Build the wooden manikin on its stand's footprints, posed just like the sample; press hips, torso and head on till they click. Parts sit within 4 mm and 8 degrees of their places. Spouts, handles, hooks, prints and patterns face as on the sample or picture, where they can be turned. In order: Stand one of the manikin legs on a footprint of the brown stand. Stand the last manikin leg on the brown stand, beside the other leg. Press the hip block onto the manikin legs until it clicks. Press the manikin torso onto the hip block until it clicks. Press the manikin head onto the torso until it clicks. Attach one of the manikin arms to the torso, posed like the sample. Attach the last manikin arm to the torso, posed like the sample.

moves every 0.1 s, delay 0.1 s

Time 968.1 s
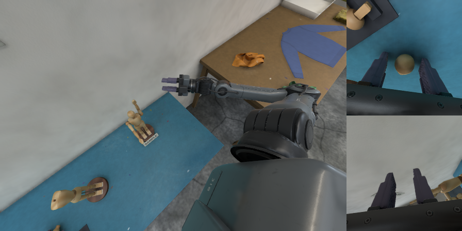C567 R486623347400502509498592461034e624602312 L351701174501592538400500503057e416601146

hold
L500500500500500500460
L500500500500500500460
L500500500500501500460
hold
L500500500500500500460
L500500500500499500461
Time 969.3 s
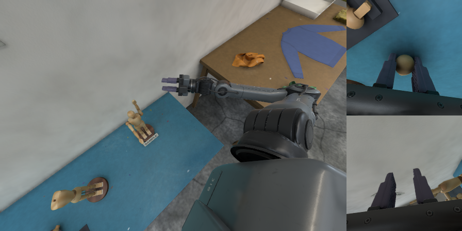C567 R486623347400502509498592461034e624602312 L351701174501592538400500503030e416600145

L500478500
L500477499
L500482499
L501490501
L500496501
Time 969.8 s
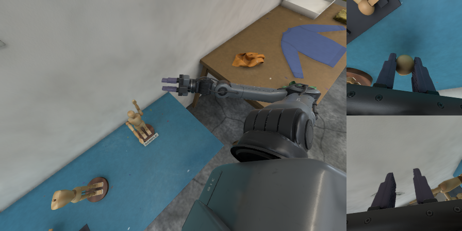C567 R486623347400502509498592461034e624602312 L351691174501592538400500503030e417595136

hold
hold
L499501505501503502500
L497500512502506504500
L496498520503510508500
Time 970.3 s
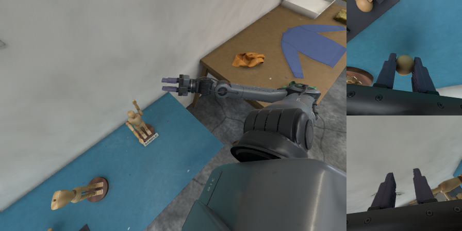C567 R486623347400502509498592461034e624602312 L350690176500592539400498506030e417595136

L495495526503514512500
L495489528502517515500
L496484528501519517500
L499479525499520519500
L502475521497520519500
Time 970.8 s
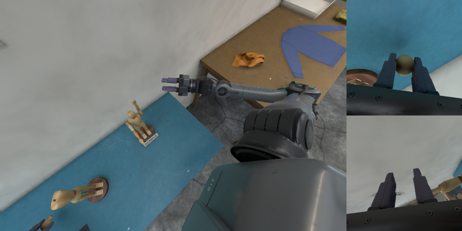C567 R486623347400502509498592461034e624602312 L348685190489589543411472536030e418594132

L504472518495520518500
L506471516494520518500
L508471514494520517500
L509470513493521516500
L510470512492522515500
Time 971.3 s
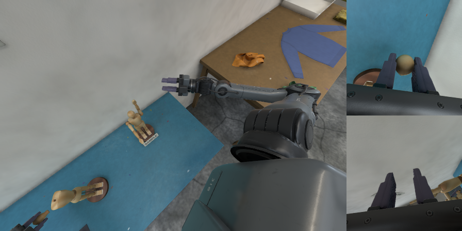C567 R486623347400502509498592461034e624602312 L351669199475588541446452569030e421587123

L511471511491522514500
L513471511491522513500
L514471511492522513500
L515472511492523512500
L515472510491524511500e500488497
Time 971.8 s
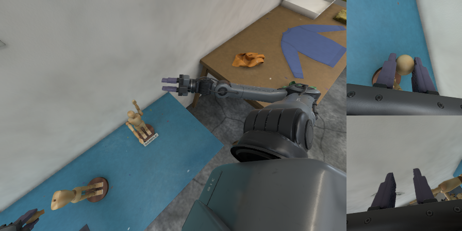C567 R486623347400502509498592461034e624602312 L358652206468586539494457590030e422581119

L516473510491524511500e499488499
L517474511492524510500
L519476511492524509500
L520476511493525509500
L520477511493525508500
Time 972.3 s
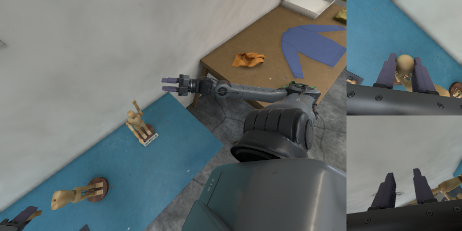C567 R486623347400502509498592461034e624602312 L368638212469586540544476587030e422575118

L521477511493525508500
L522478512494526507500
L523481513494526506500
L524482513495526506500
L524484513496525505500
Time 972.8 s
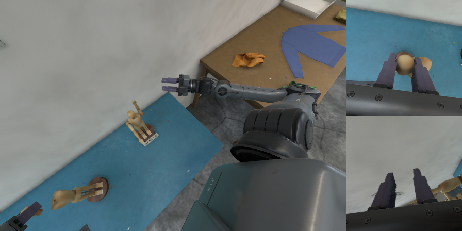C567 R486623347400502509498592461034e624602312 L382625219478588543585496552030e420571120

L520488510496521504500
L516493508497517503500
L510498506499511502500
L505502503499505501500
L503503501500502500500
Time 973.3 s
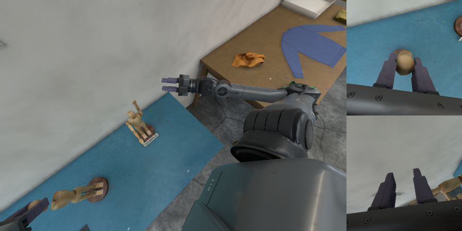C567 R486623347400502509498592461034e624602312 L389621223485588544596503527030e418571122

L501502500
hold
hold
L500502500499500501500
L500504501498500502500
L501504501498500503500
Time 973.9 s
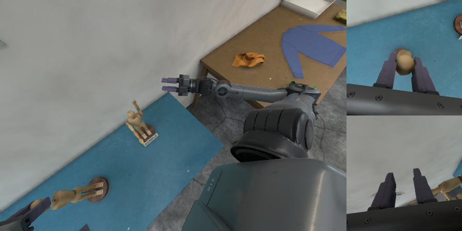C567 R486623347400502509498592461034e624602312 L390622223485589544597503526030e418571123

L501504500499500503500
L500504500499500502500
L499504500
L500504500e501499498
L500505500e501498498
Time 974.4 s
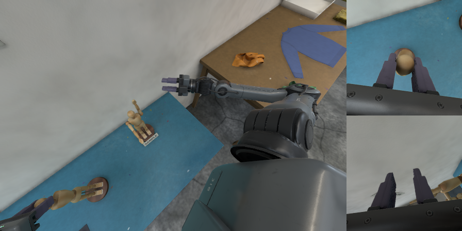C567 R486623347400502509498592461034e624602312 L390625223482589542596508526030e418571124

L500506500
L500508500
L501508498
L502507497499500499500
L503509495497500498500
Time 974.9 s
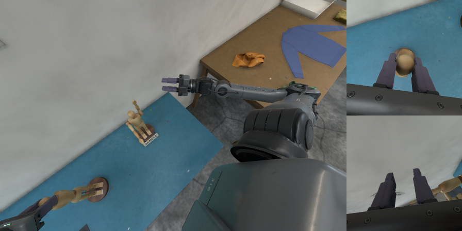C567 R485623347400502509498592461034e624602312 L390628223482589542596508526030e419572123

L504512494
L504512494497500498500
hold
hold
hold
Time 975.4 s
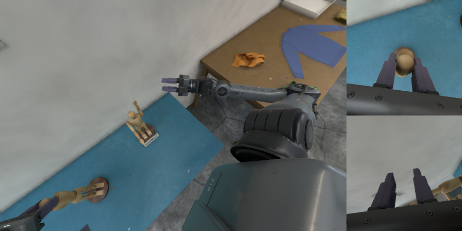C567 R485623347400502509498592461034e624602312 L390628222482589541596507525030e419572123

L504510495
L503507496498500499500
L502501497499500499500
L501496499501500500500
L499491502504500500500
L498488503508501501500
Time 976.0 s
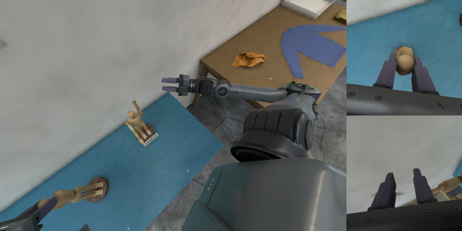C567 R486623347400502509498592461034e623602312 L390626222483589542596507525030e418571123

L499491502511501501500
L500495502514501501500
L500497502515501501500
L500497501516501502500
L500497501516501502500
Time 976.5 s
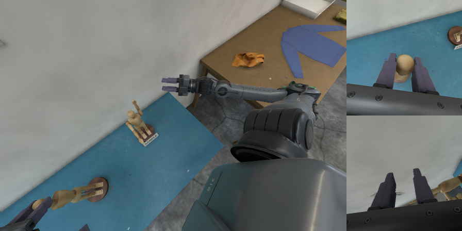C567 R486623347400502509498592461034e624602312 L390623224482576562597503525030e426571112

L501498501516501501500
L500498500514501501500
L500498500512501501500
L500499500509500501500
L500499500505500500500
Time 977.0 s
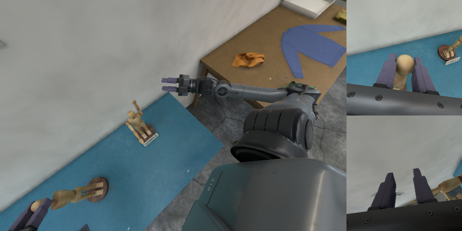C567 R486623347400502509498592461034e624602312 L390622224481556580597499524030e437570101

L500499500503500500500
hold
hold
hold
L500503502498500500500
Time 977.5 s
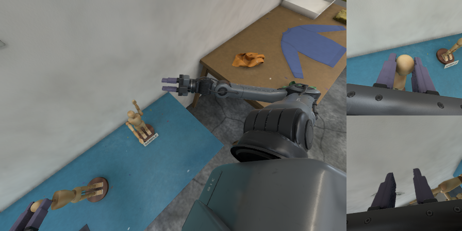C567 R486623347400502509498592461034e624602312 L390621224481554582597498524030e438570100

L499506503497500500500
L499506502497500500500
L500505500
L500505499
L500506500
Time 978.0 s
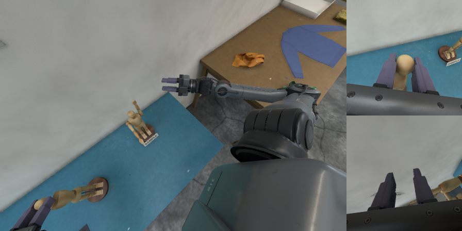C567 R486623347400502509498592461034e624602312 L390624224481557580597499524030e436571102

L500507500
L500507500
L501507499
L502508497499500499500
L503511496497500498500
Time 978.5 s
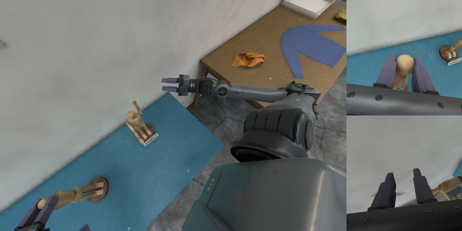C567 R485623347400502509498592461034e624602312 L390627224481556580597499524030e436571102

L504513496
L505516495496500497500
L505518494
L505519494495500496500
hold
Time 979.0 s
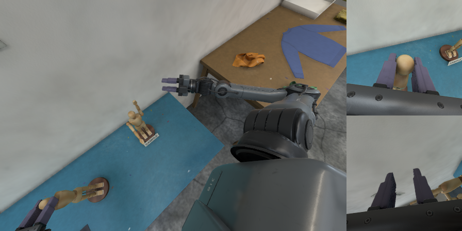C567 R485623347400502509498592461034e624602312 L390627224481557580597499524030e437571102

hold
L504514496497500498500
L503509498498500499500
L501504500499500500500
L500499501500500500500
L500498501
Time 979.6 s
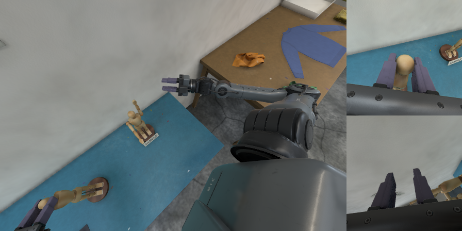C567 R485623347400502509498592461034e624602312 L390627224481557580597500524030e436571102

L500498501501500500500
hold
hold
L500499501
L500500500500500499515
hold
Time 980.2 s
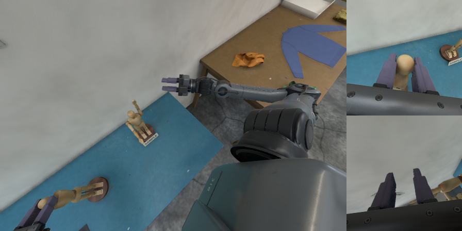C567 R486623347400502509498592461034e624602312 L390627224480557580597500524030e436571102

hold
hold
hold
hold
hold
L500499497
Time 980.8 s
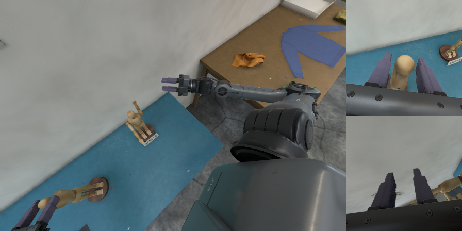C567 R486623347400502509498592461034e624602312 L390627224481557580597499524045e436571102

L501496494
L501494489500501500500
L500494484501502501500
L496498480502505501500
L491506478503508501490
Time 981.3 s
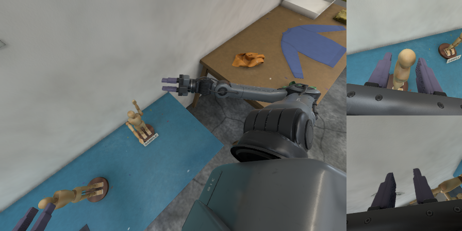C567 R486623347400502509498592461034e623602312 L390625217484556582598500520045e441568098

L485517477505510502500
L482528477507511502500
L484537477508509501500
L488542478510506500500
L493545478510502499500
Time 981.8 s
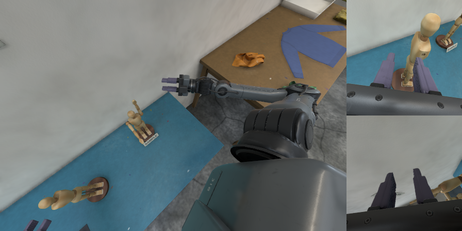C567 R486623347400502509498592461034e624602312 L382638206496545589600500504035e440570099

L497547478510499498500
L500547477509495498500
L503546475508492498500
L506544473506489498500
L510543471504486498500
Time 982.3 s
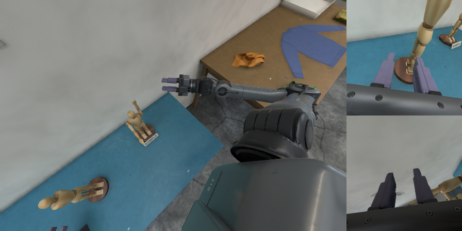C567 R486623347400502509498592461034e624602312 L382667191489529595599495513035e436584104

L513539468501483498500e504516501
L516534465499480498500
L518528461495478498500
L521523458491478498500
L520514460490480498500
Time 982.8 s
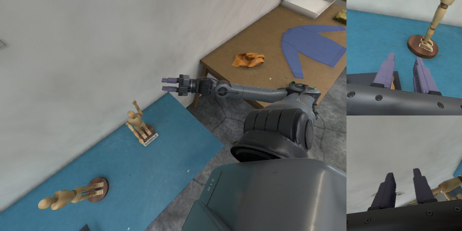C567 R486623347400502509498592461034e624602312 L390683172459534585589493545035e439588102

L519508466490483498500
L514503475491488499500
L509501484494493499500
L504500493497497500500
hold
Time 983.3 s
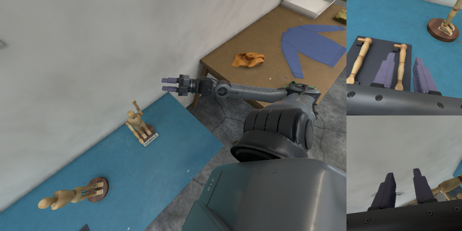C567 R486623347400502509498592461034e624602312 L399687158442547566575500566035e443581097

L499500501500500500500
hold
hold
L499502502
L497506504
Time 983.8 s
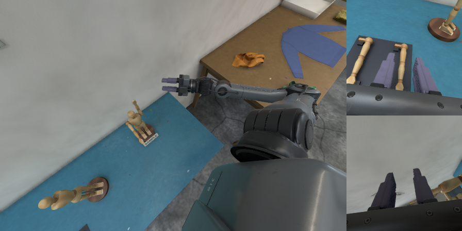C567 R486623347400502509498592461034e624602312 L398687158442547566575500566035e443581098

L494510507
L492514509
L491517511
L491518512
L492516510
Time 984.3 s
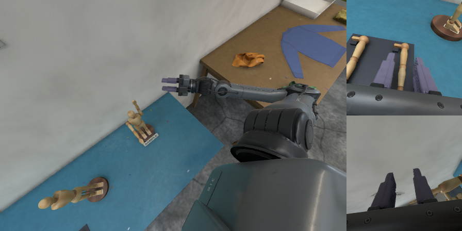C567 R486623347400502509498592461034e624602312 L394694162442547566575500566035e442588100

L493512508
L495508505
L497505503
hold
hold
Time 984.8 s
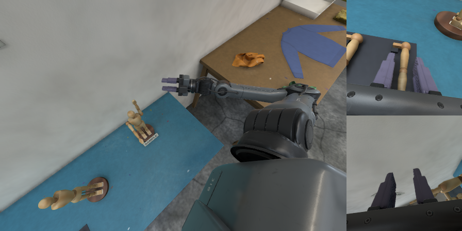C567 R486623347400502509498592461034e624602312 L391699166442547566575500566035e441594103

hold
L501500499
L501500499501499500464
L501500499
hold
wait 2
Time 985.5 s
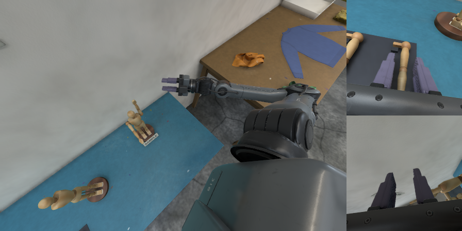C567 R486623347400502509498592461034e624602312 L392699166441546566575500567034e441594103

hold
hold
hold
hold
L500495500
L501489500
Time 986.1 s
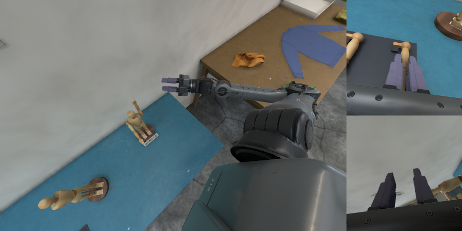C567 R486623347400502509498592461034e624602312 L392699166441547566575500567012e441594103

L500481500
L499477500
L499480500
L500486500
L500493501
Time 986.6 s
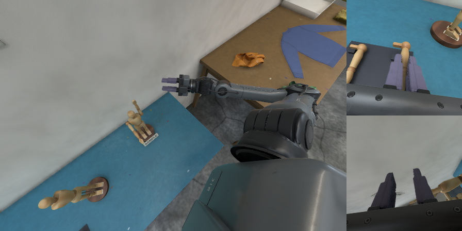C567 R486623347400502509498592461034e624602312 L392690165441547566574500567012e441586100

L500498501
hold
hold
R497494500 L496498504502500498500
R493487500 L491495511505500497500
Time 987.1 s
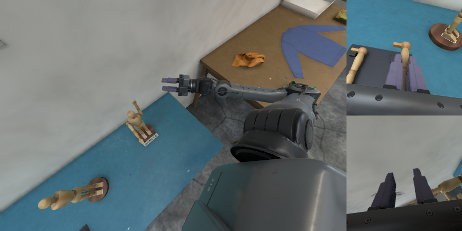C567 R485623347400502509498592461034e624602312 L392688166441546566575499567012e442584099

R487478499 L483492520508500496500
R481470498500500500466 L477488527512500494500
R473465494 L471484534517500491500
R467464490e480490530 L468481538520500489500
R463465485e474485536 L468478538522499488500e488516516
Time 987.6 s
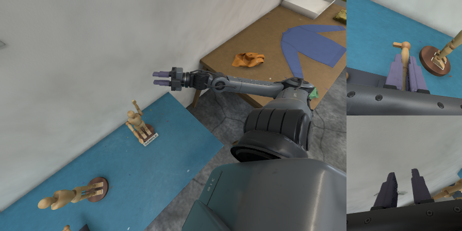C567 R475608345400502509498592461021e619601319 L380681180447536576573474563012e439587102

R462470482e469480539 L471478534523499488500
R468479483e470474536 L478481526519499490500
R476487485 L485485518515499492500
R480491487e479506512 L489487513514499492500
R478491485500499499500e476530503 L489487513514499492500
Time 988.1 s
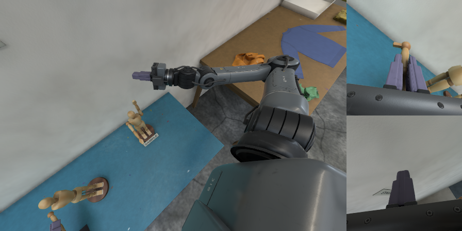C567 R456595336400502509498592461000e601592339 L366670196451515586562437547012e434597110

R471491478500496497500e466544500 L487484514517499490500
R465491473500493496500e455540503 L487481515520499489500
R462493469500490494500 L489479514522499488500
R462497466500487491500 L492479512523499486500
R463501463499485489500 L495479508524499486500
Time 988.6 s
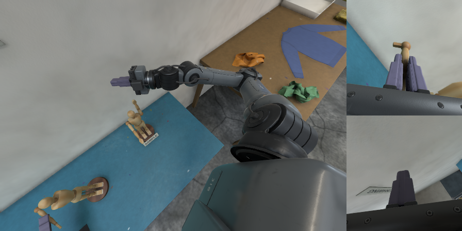C567 R437591320401512494514592462000e576609341 L360659203450493586544412518012e434605116

R463504460499484488500 L498478505525499486500
R463507459500484488500 L502478503525498486500
R465510459500484488500 L505480500525498486500
R468513458499484489500 L508481498525498486500
R469516458499485489500 L511481496526498486500
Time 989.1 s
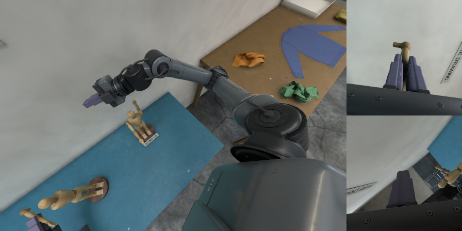C567 R417596297412533465544585470000e541608342 L362648204442468575519405474012e438614119

R470518458500486489500 L514483495526498487500
R472520458500486490500 L517484494526497488500e521519500
R474522458500486490500 L520485493526496488500e530525499
R477525458500486490500 L523488493526495489500e536528500
R478527458499487490500 L526489493526495490500e540531504
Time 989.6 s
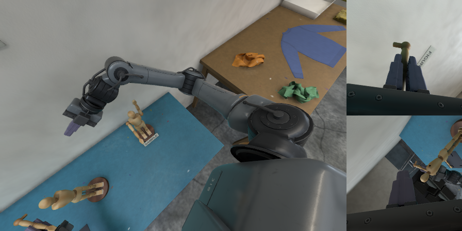C567 R402608273434548443566573485000e514603332 L372640201428451549501428431012e451626119

R479528459499488491500 L528491494527494490500e546532509
R481529459500488491500 L531493496527493491500e553535518
R484531460500488491500 L534496499526492493500e559536528
R485532461500488491500 L536499503526491494500e564535540
R486534461500488491500 L537502508526491494500e568530553
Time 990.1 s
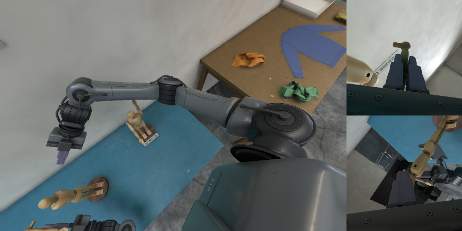C567 R393623252456557430579562500000e496598318 L387636199416448516503466406012e475641126

R488532465500490493500 L534504512522491495500e563521557
R491529470500492494500 L528505513517492497500e549512554
R493523479500494495500e478477458 L519504512512494498500e531505541
R495514486500497497500e486481468 L511502510507496499500e517502528
R496507495501499498500e493490482 L504501507503498500500e510500517
